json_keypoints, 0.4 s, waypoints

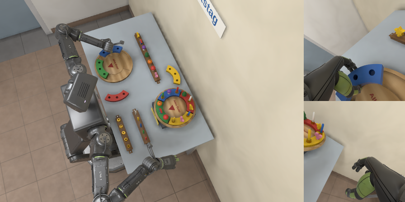R 350 -430 235, 5 -1 -100, 99 -15 5, 60, tips 15 9 125, 24 84 126, 6 84 125, -10 40 66, -21 39 60. L 290 520 99, 1 2 -100, -5 -100 -2, 43, tips 15 -17 124, 24 -75 125, 6 -76 125, -10 -43 55, -22 -42 51. Base. Camera 182 -558 1712, 14 33 -93, 93 -38 1
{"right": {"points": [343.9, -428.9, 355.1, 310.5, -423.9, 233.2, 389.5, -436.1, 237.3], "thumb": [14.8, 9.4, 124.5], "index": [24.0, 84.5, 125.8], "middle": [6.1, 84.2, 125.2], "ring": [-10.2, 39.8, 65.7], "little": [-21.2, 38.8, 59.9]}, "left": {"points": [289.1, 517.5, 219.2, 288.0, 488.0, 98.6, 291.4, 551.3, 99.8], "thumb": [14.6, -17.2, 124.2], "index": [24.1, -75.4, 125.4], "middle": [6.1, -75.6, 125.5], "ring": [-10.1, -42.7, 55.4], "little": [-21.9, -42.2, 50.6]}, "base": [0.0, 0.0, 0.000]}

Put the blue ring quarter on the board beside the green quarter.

{"right": {"points": [344.3, -429.0, 355.0, 310.5, -424.0, 233.2, 389.9, -436.3, 237.2], "thumb": [14.9, 9.4, 124.5], "index": [24.0, 84.6, 125.8], "middle": [6.0, 84.9, 125.3], "ring": [-10.2, 39.9, 65.0], "little": [-20.9, 38.7, 59.9]}, "left": {"points": [267.7, 537.7, 182.8, 268.7, 515.5, 62.4, 266.7, 564.2, 63.2], "thumb": [15.4, -34.1, 121.3], "index": [23.5, -67.5, 124.3], "middle": [6.5, -65.9, 123.0], "ring": [-10.4, -42.6, 55.5], "little": [-21.5, -42.2, 50.5]}}
